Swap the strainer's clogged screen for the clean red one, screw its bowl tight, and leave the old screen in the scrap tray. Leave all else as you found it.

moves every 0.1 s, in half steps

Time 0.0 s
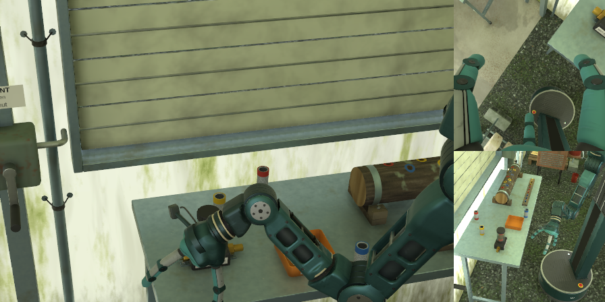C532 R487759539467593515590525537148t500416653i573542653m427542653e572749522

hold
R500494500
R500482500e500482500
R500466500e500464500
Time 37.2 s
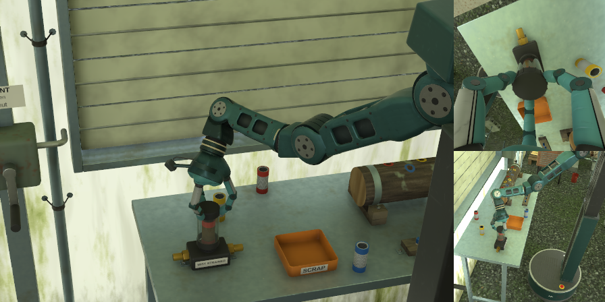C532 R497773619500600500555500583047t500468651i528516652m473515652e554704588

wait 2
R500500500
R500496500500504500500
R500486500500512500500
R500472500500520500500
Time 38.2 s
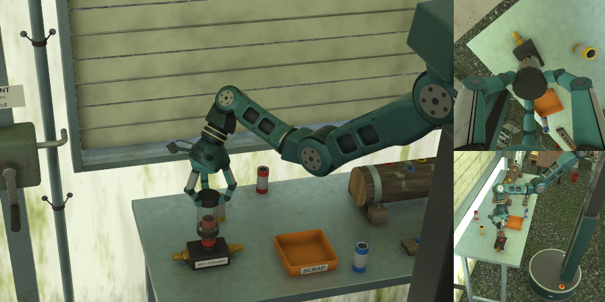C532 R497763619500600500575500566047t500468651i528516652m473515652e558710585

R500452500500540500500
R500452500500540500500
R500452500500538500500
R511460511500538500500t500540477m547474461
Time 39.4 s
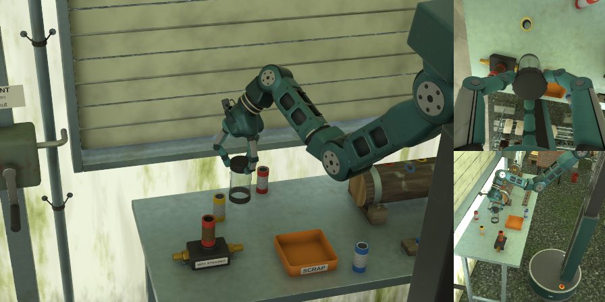C532 R518757643500600499600500493047t500468651i528516652m473515652e571715589

R512604515i452471460m547474461
R504606504502502500500i452471460m547475461
R498604500i452471460m548475461
R498588498i452471459m548475461
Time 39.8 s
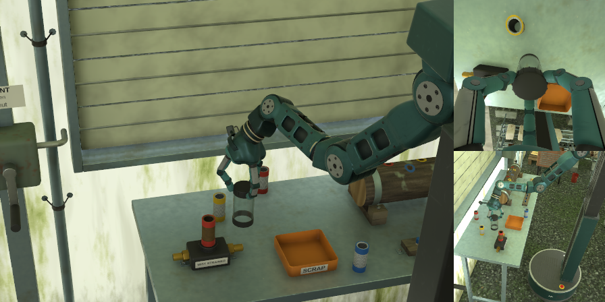C532 R519778645501600499599499489047t500468651i528516652m473515652e573717588

R500560498i452471459m548475461
R500534500i452471459m548475461
Ri452471459m548475461
Ri452471460m548475461
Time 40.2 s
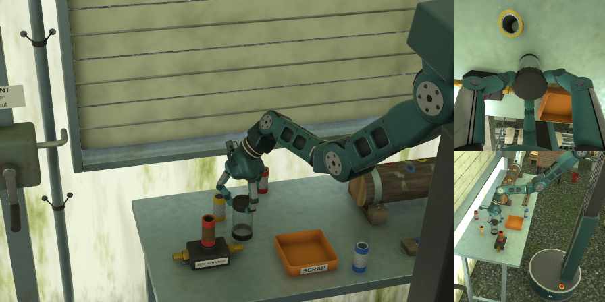C532 R519787645500600500599500490047t500468651i528516652m473515652e572716589

Ri452471460m548475461
Ri452471460m548475461
R500502500t500522491i471482485m529485485
R500504500t500500501i499500500m501500500
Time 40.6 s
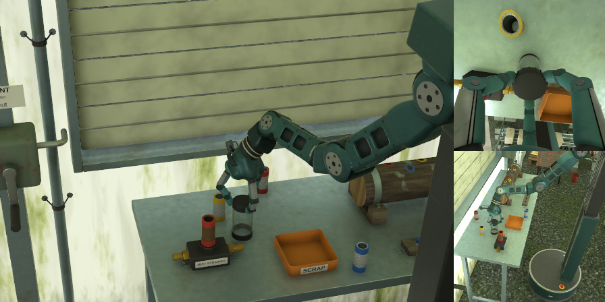C532 R519787645500600500599500490047t500468651i529516652m473515652e572716589

Rt500499500i501500500m499500500
Rt500499500m499501500
Rt500499499i501500500m499500500
R500502498t500498500i501501500m499501500
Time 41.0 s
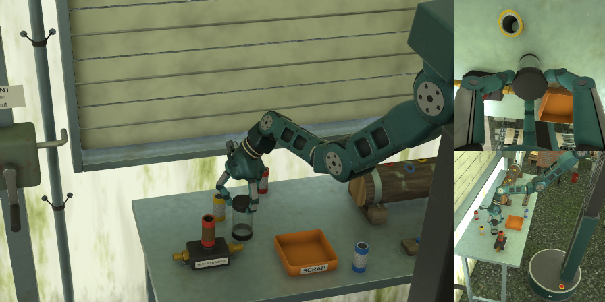C532 R519787645500600500599500490053t500465652i531518652m471517652e572716589

R500488498t500492500i506504500m492505500
R500466500t500491501i507504500m491505500
R495448493504496504500t500494501i505503500m494504500
R486440480509490509500t500499500i502501500
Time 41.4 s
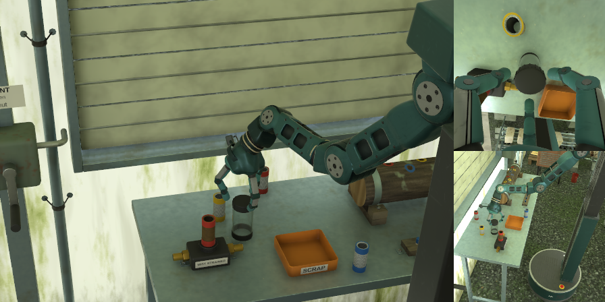C532 R519781644499600501600501491069t500457652i537521652m463521652e573717587

R477450467515484512500t500501500
R472472461521480514500
R469490456522478517500
R469498454522476519500
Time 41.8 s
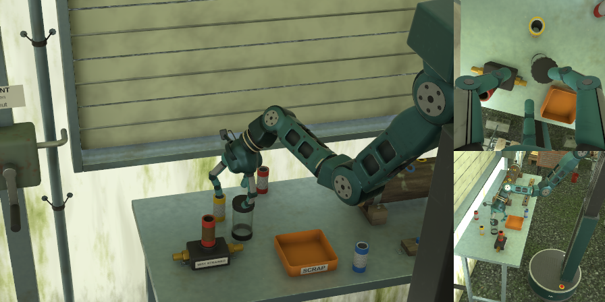C532 R513774637489598513599511504068t500458652i537521652m463521652e576724577

R469496456522476520500
R471498457522476520500
R469496456522478519500
R469498456522478519500
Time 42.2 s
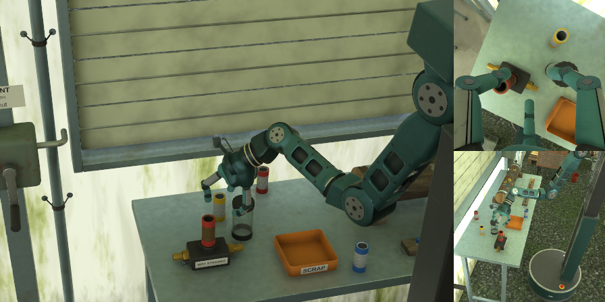C532 R506774629472593525595522523068t500458652i537521652m463521652e581730568

R469498456522476519500
R471498457522476519500
R474498463518480516500
R481498472513486513500
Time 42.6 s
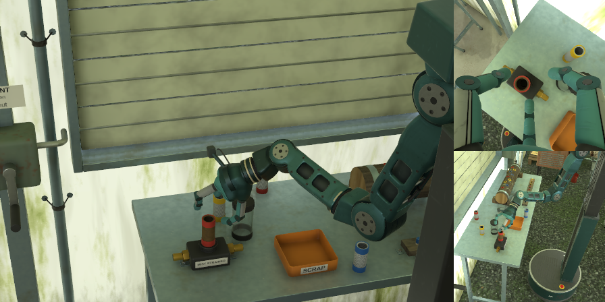C532 R500773620457584533587528541068t500458652i537521652m463521652e585733560

R488498485509490509500
R495500491
hold
hold
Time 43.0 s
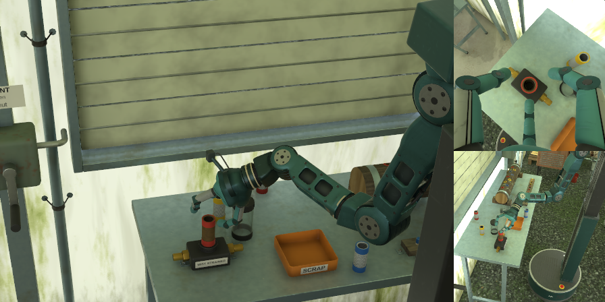C532 R498772618452581535584529546068t500458652i537521652m463521652e586733559

hold
R500522502t500505500i496498500m504498500
R498544500
R498556500i496498500m504498500
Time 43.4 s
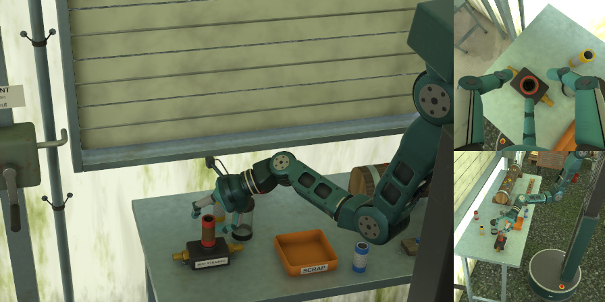C532 R498778618452581535584529546061t500462652i534520652m466520652e586733559

R498550500t500504500i496498500m504498500
R500534500t500504500i496498500m504498500
Rt500504500i496498500m504498500
Rt500504500i496498500m504498500
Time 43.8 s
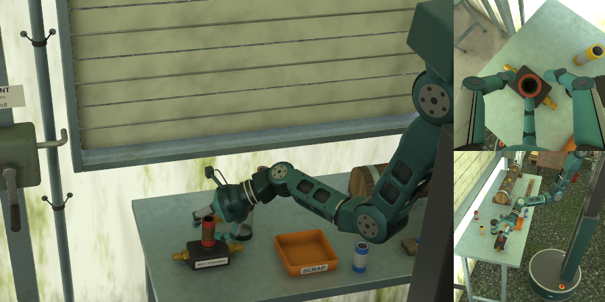C532 R498784618452581535584529546052t500466652i530517652m470517652e585733559

Rt500504500i496498500m504498500
R502500500498500498500t500504500i496498500m504498500
Rt500504500i496498500m504498500
R498498502496500496500t500504500i496498500m504498500
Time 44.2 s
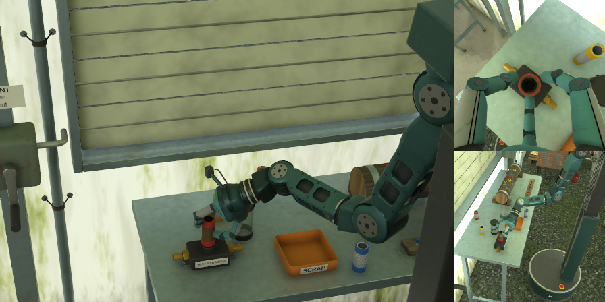C532 R498784618453581534584529546042t500471652i526515652m474515652e585733560

R498498500493500491500t500504500i496498500m504498500
R498498500490500485500t500504500i496498500m500500501
R498498502486500480500t500504500i496498500m499500500
R498498502483500476500t500504500i496498500
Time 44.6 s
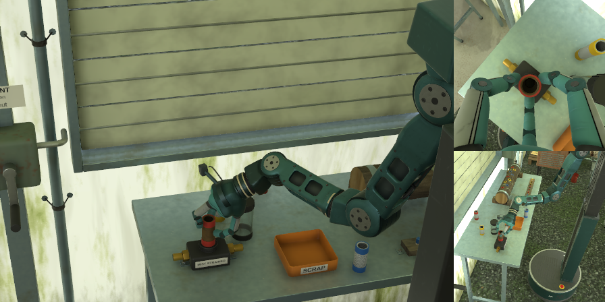C532 R498784618462589527587523544035t500476652i522513652m475514653e582731563

R498498502483500476500t500504500i501500500
R498498502486500480500t500506497i491495496m511494496
R500500502491500487500t500520490i474485485m528484485
R500500500t500523487i469482480m532482481
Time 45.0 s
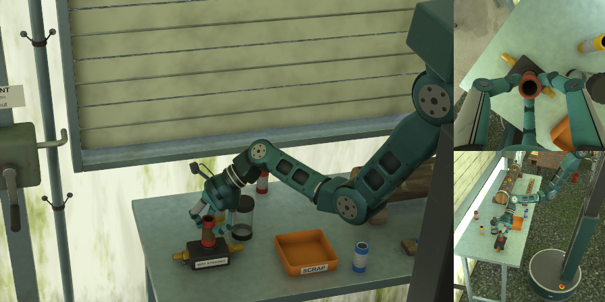C532 R497784618474595519589516542028t500479651i520511651m481511651e576728568

R502496500t500525486i469482478m528484481
R502488500t500528483i466480474m532482477
R500476500t500531480i462478468m536479472
R498466500t500534477i459476463m539477467
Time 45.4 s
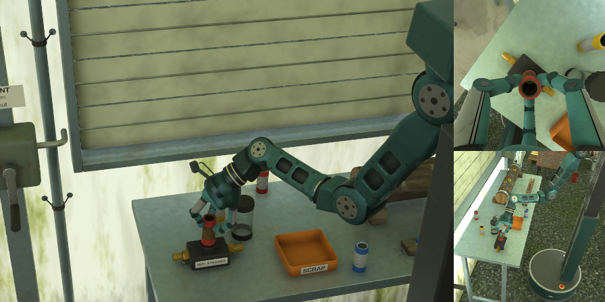C532 R498782618474595519589516542026t500479651i519511651m481511650e576728568

R500458500t500537474i457475458m542476462
R510448501500504502500
R528438501500506502500
R562466501500512500500i457475459
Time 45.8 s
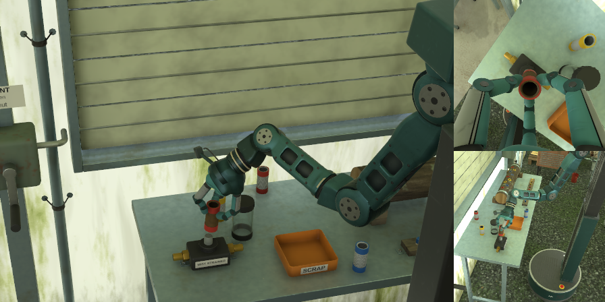C532 R501772618474595520590517540026t500480651i519511651m481511650e577728568

R590508504500518498500
R604530503500522498500
R606530504500522500500
R606526504500522500500t500532479i461477467m537478469
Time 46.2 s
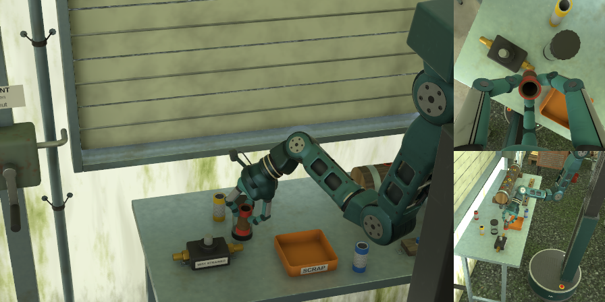C532 R519776619477595523595517528026t500480651i519511651m481511650e589734559

R606526506500522498500t500527484i466479475m532481477
R604526505500522498500t500530482i464478471m535480473
R604524505500522500500t500533478i460476465m538478467
R602524503500522500500i460476465m538478468
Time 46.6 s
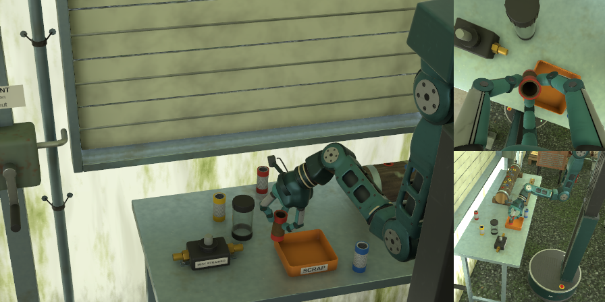C532 R541781620480595526598517513026t500480651i519511651m481511650e599736549

R598524505500520498500t500528483i466479473m533481475
R580520503500516498500t500530482i464477471m535480473
R556514502500512498500t500533478i460476465m538478467
R528508501i461476465m538478468
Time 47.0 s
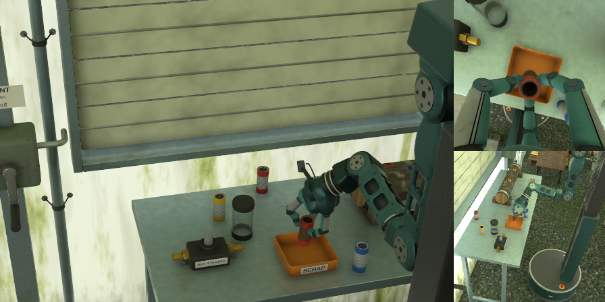C532 R559785621484595528599516500026t500480651i519511651m481511650e603736541

Rt500528483i466478473m533481475
Rt500526485i468479476m531482478
R500500500i468479476
Ri468479476
R500512502496500498500i468479476
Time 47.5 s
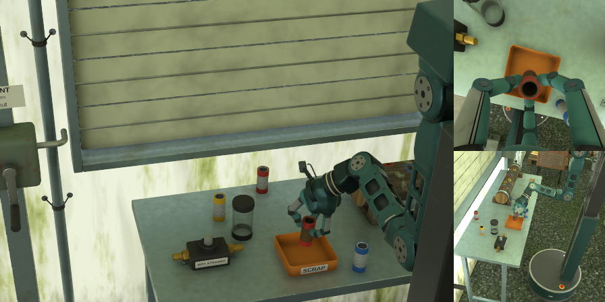C532 R559785621485595528599516500026t500479651i519511651m481511650e603736541

R500526504492500495500i468479476
R497542506491500493500i468479476
R498550504491502493500i468479476
R498544502492500495500i468479476
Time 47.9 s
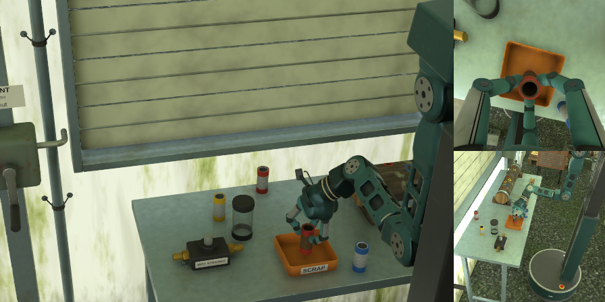C532 R559793621489597523599512499026t500479651i519511651m481511650e601736545

R500532500t500530481i464477470m535480472
R500516500t500530482i464477471m535480473
Rt501526485i468478476m531482478
Rt501530482i464476471m535480473
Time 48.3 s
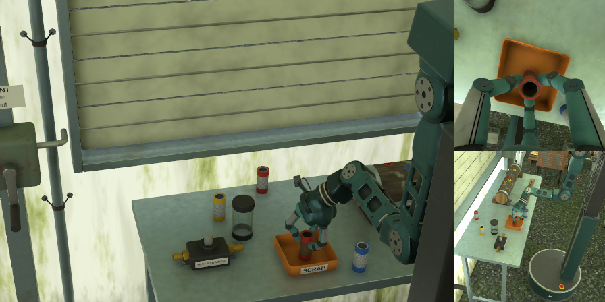C532 R559797621489597521599511499026t500479651i519511651m481511650e601736546

Rt501533478i461475465m538478467
Rt500528484i467478474m533481476
R500504500t500510496i487492494m513493494
Rt500499500i500500501m500500501
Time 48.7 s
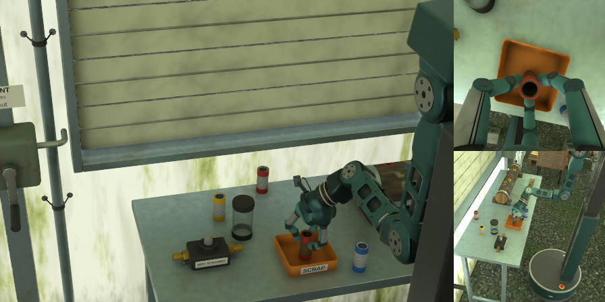C532 R559797621489597521599511499026t500479651i519511651m481511650e601736546

R500506500t500499500i501500500m499501500
R500506500t500498500i501501500m499501500
R500502500t500498499i501501499m498501499
R500494500t500494500i505503500m495503500
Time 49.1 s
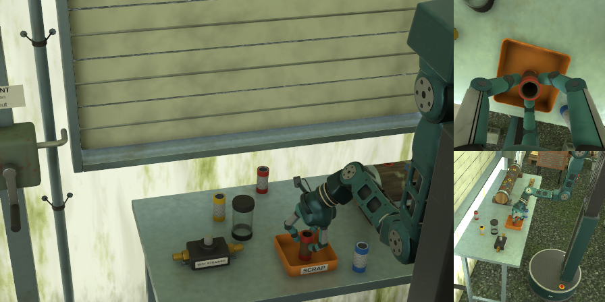C532 R559797621489597521599511499032t500476651i521512652m479512651e601736546

R500472500t500486501i512507500m488507501
R500448502t500482502i515509501m484509502
R495422513502502502500t500485501i513507501
R489410531504502502500
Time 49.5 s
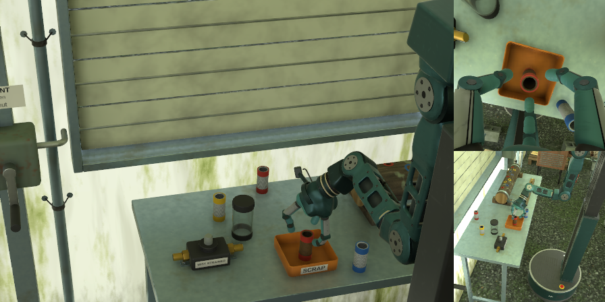C532 R558788622489597522599512499064t500459652i535520652m465520652e601736546

R479420560508502505500
R471442583511502505500
R467458599513504507500
R465462603513504507500
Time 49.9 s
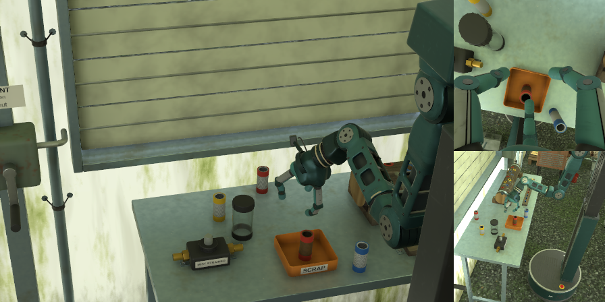C532 R553775638486595529599515498071t500456652i538522653m462522653e597735559

R464462605515504508500
R465464603515502508500
R467464601515502508500
R467464603515504508500
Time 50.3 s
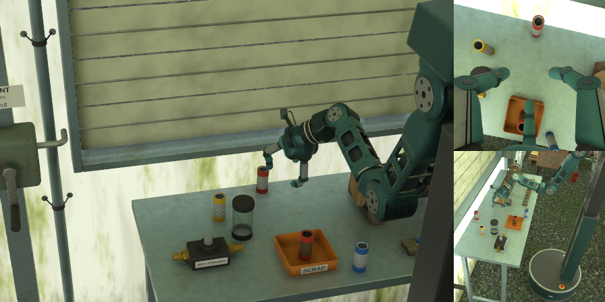C532 R546767659482591538598521498071t500456652i538522653m462522653e593729574

R465464603515504508500
R465466601515504508500
R465464601515502508500
R467466597515502508500
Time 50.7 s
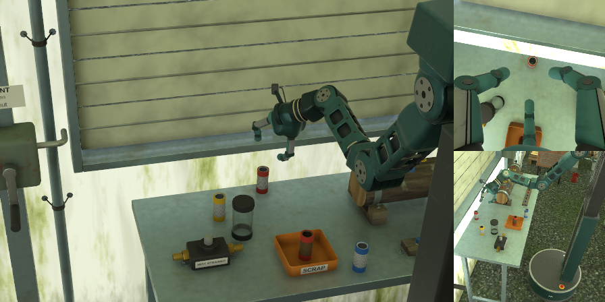C532 R539760680478585548597526498071t500456652i538522653m462522653e588720590

R473472580513502505500
R482480556510502505500
R491488529506502503500
hold
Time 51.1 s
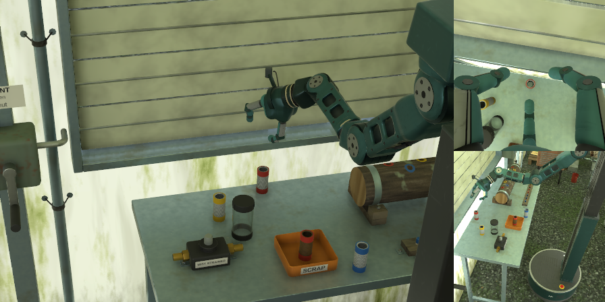C532 R535755694476581553596529498071t500456652i538522653m462522653e585712599

hold
hold
hold
hold
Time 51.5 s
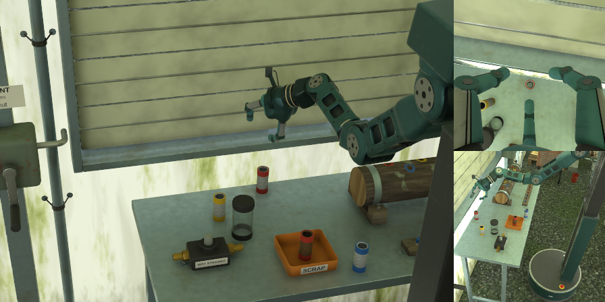C532 R535755693477581554596529498071t500456652i538522653m462522653e585712599

R500504500
R500516500e500514502
R500530500e500530502
R500546500e500542502
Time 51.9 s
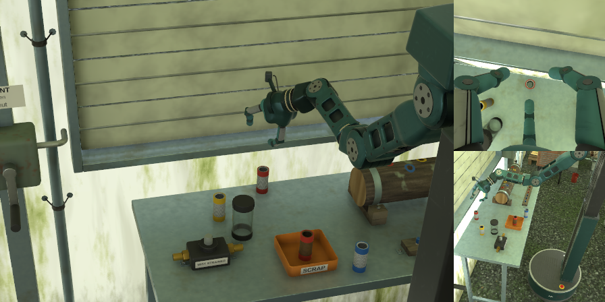C532 R535760693477581554596529498071t500456652i538522653m462522653e585715599

R500554502e500542502
R500552500e500542500
R500544500e500542500
R500538500e500542500
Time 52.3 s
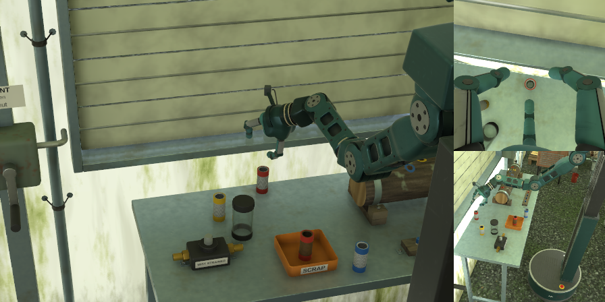C532 R535770694477581554596529498071t500456652i538522653m462522653e585724599

R500540500e500542500
R500542500e500542500
R500540500e500542500
R500540500e500542500
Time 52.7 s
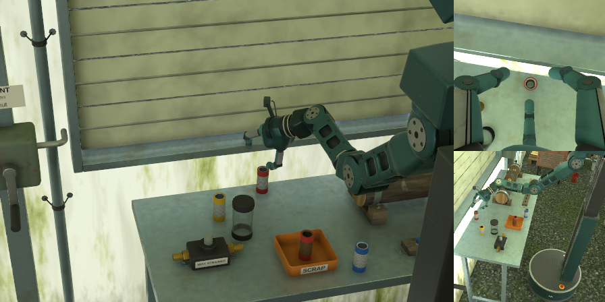C532 R535778694477581554596529498071t500456652i538522653m462522653e585732599

R500534500e500542500
R500522500e500536500
hold
hold
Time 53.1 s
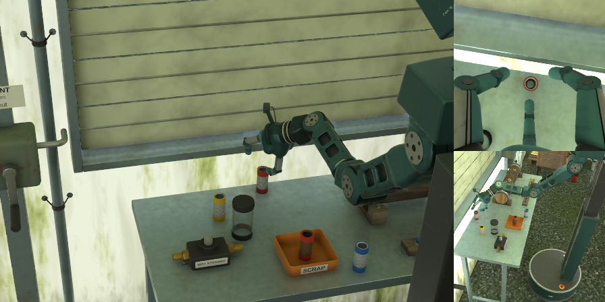C532 R535782694477581554596529498071t500456652i538522653m462522653e585739599

hold
hold
hold
R500518502t500505500i495497500m505497500
R502538504t500511500i490494500m510494500
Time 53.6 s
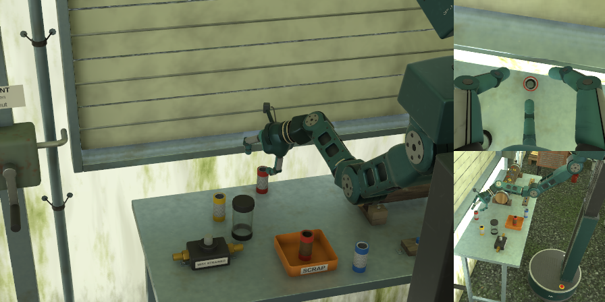C532 R535783694477581554596529498070t500457652i537522653m463521653e585739599

R501556506t500512500i489494500m511494500
R501564506500498502500t500512500i489494500m511494500
R500558504t500503500i498499499m502499499
R502544502500500500500t500511496i485491494m515491494
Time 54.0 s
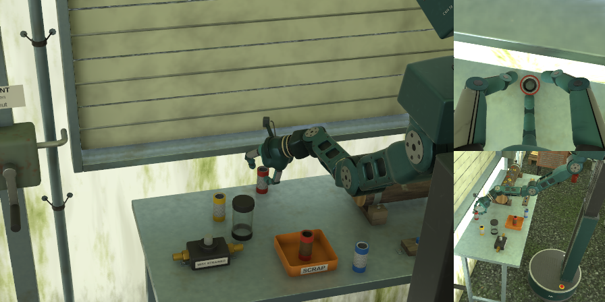C532 R535795695475581553595530499043t500470652i526515653m474515653e584735603

R500524500t500502500i498499500m502499500
Rt500503501i498499501m502499501
Rt500507498i492495497m507496497
Rt500524488i471483482m528484482
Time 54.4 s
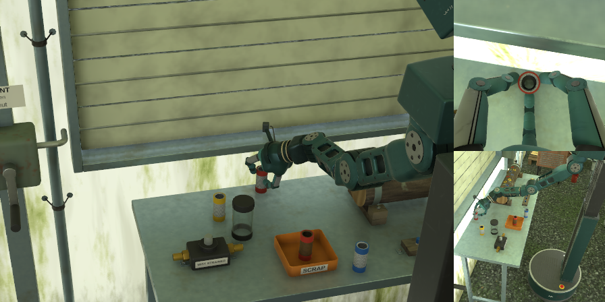C532 R535798695476581554596529498034t500474652i522513652m479512651e584733604

Rt500529484i464480475m535480475
Rt500525488i470483481m527484483
Rt500527486i468481477m525485483
Rt500525487i470482479m521488487
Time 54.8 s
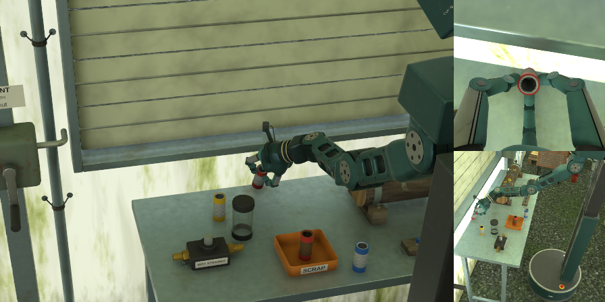C532 R535797695476581554596530499025t500476651i520511650m486508648e584733604

Rt500524488i471482481m519489488
R500494500t500525487i470481479m521488487e500492498
R500480500t500526487i470481479e500478498
R500462500t500523489i473482482m518489489e500466498
R500448498t500517493i480486489m511493495e503464494
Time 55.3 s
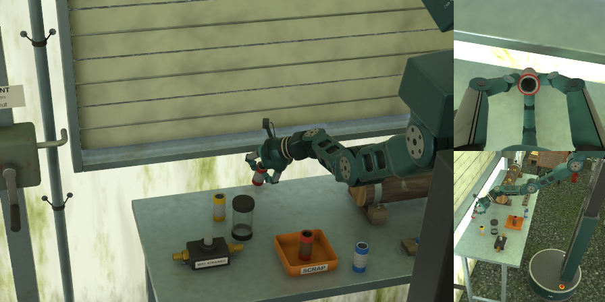C532 R535794695476581553596529498025t500475651i520511650m486508649e584730604

R502444498t500516494i482486490m509494496e503462494
R502448500t500517493i482486490m509494496e502460496
R500458500i483486489m509494495e500458500
R500460500t500514494i485487491m506495497e500458500
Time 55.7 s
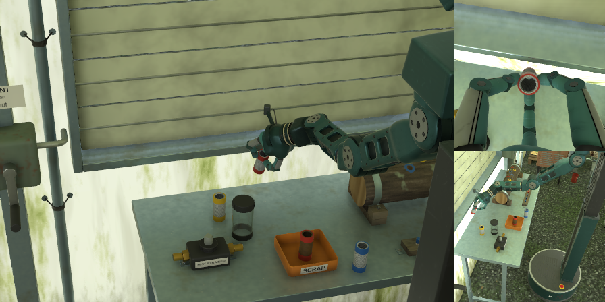C532 R535783695476581554596529498026t500475652i520511651m485508649e584722603

R498458500t501513494i487487492m505496497e500456500
R500454500t501512495i489487493m503497498e500456500
R500456500i489488493m502498499e500454500
R500462500i489488493m502498499e500452504
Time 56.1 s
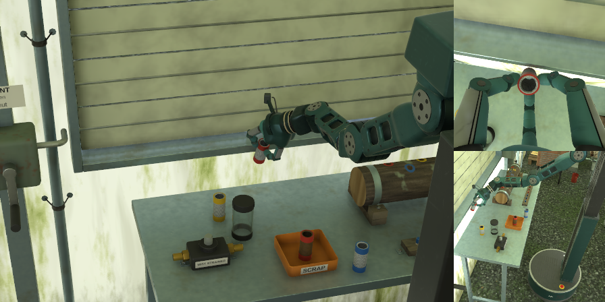C532 R535774695476581553596529498027t500475652i520512651m485509649e584713603

R500474500i489487493m502498499e497452508
Rt501512495i489487494m502498500
Rt501512495i489487493m502498500
Ri489487493m501498500
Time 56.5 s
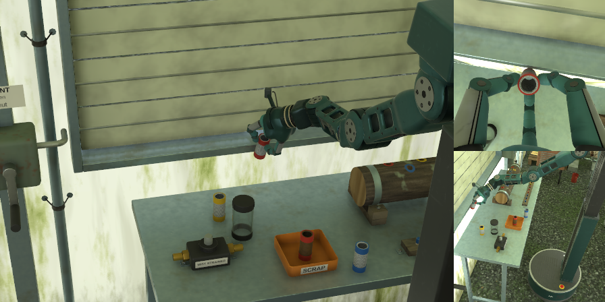C532 R535771695476581553596529498027t500475652i520512651m484509650e584706604

Rt501512495i490487493m501498500
Rt501512495i490487493m500499500
R500492500t501516493i485483490m506495497
R498472498t501526486i474478480m518488488
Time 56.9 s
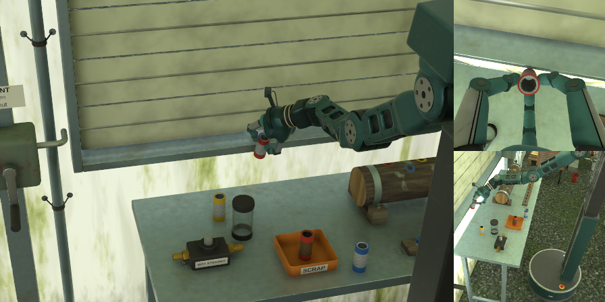C532 R535770695476581553596529498027t500475652i520511651m485509650e584707604

R494454485500496500500t501530482i469475474m524485483
R478444457496492498500t501530482i469475474m522486484
R468452428493486493500i469475474m521486485
R458470409493484493500t501532480i466474470m524484482
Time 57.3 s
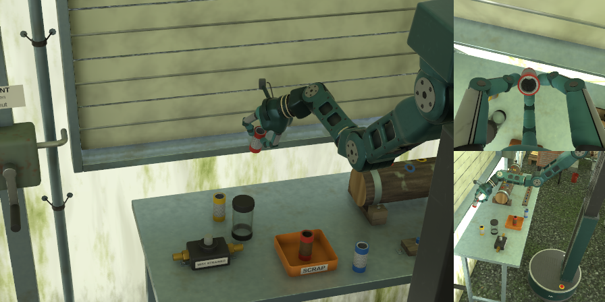C532 R530760685475583549596527504025t500476651i519511650m486508649e584715596

R453490400493482493500t501536476i462472464m529482477
R449500400491480493500t501539472i459471458m532480472
R450500402491480491500t501539472i459470458m532480472
R451500400489480493500t501538473i459470457m532480472
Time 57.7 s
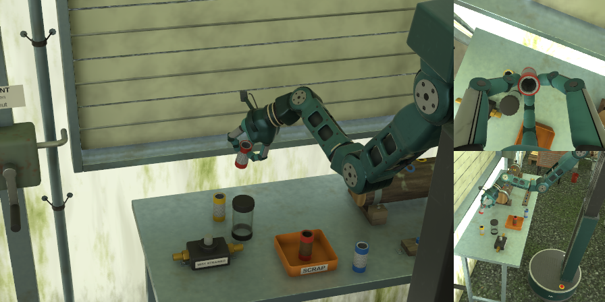C532 R520760664473587541596522516025t500476651i519511650m486508649e582722586

R451500398489480493500t501535477i462471462m529482477
R451498400491480493500t501530482i467473470m522485484
R451498400491480493500t501528485i469474474m519487488
R451500400491480493500t501530483i469474474m519487488
